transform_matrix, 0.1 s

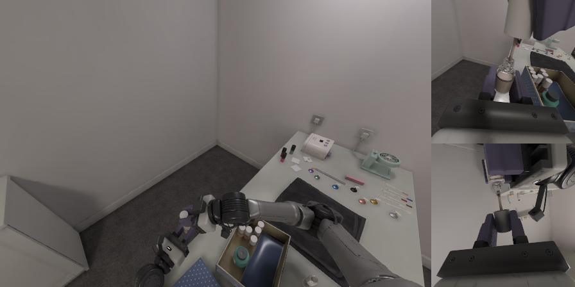R 483 -117 276, 59 63 -51, -73 68 0, 27. L 492 -113 180, 37 -93 0, -93 -37 0, 26. Base. Camera 230 -51 768, 64 -46 -61, -58 -81 0
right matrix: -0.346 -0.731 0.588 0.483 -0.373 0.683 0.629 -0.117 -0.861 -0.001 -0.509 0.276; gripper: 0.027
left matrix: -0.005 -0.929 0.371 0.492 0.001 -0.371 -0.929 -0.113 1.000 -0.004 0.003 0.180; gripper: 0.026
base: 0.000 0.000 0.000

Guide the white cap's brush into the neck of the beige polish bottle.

right matrix: -0.346 -0.731 0.589 0.483 -0.372 0.683 0.629 -0.117 -0.861 -0.002 -0.508 0.273; gripper: 0.024
left matrix: -0.004 -0.929 0.371 0.492 0.002 -0.371 -0.929 -0.113 1.000 -0.003 0.003 0.180; gripper: 0.020
